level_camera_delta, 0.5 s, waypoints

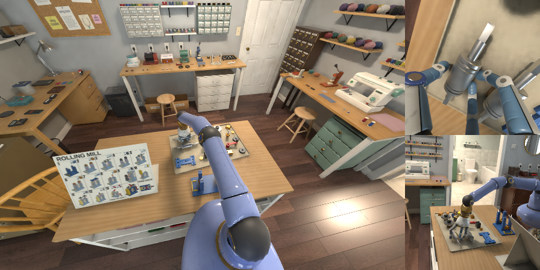R -135 760 693, -5 99 16, 28 17 -95, 42, tips 0 -56 147, 13 8 147, -14 7 147. Base. Camera 784, 0 72 70, 100 0 0

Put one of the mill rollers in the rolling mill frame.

R500500500500500500473t500509500i491495500m509495499 B500500500
